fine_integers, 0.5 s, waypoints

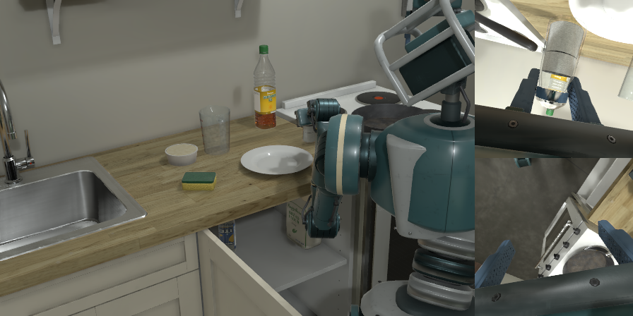R 352 27 777, 0 0 -100, 0 100 0, 110. L 470 355 520, 83 34 -44, -41 91 -7, 38. Camera -1154 118 1108, 88 25 -40, 26 -97 -5
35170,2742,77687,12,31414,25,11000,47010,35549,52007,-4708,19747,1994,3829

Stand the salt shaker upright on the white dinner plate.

35137,2713,77690,12,31413,18,11000,45225,43209,49741,-5205,20041,2463,2833
